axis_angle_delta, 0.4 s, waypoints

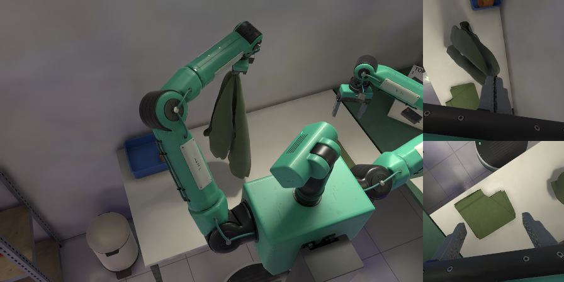R 390 -383 518, -14 13 -98, 36 93 7, 88. L 570 19 713, 34 1 -94, 88 -34 32, 2. Base. Camera -357 417 1650, 57 -19 -80, -32 -95 -1

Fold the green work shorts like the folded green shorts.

right position: 1.9 1.5 -1.6; rotation: 0.59 0.66 -0.47 7.9
left position: -0.7 -0.1 0.0; rotation: 0.35 0.02 -0.94 13.7; gripper: 0.0
base: 0.0 0.0 0.0
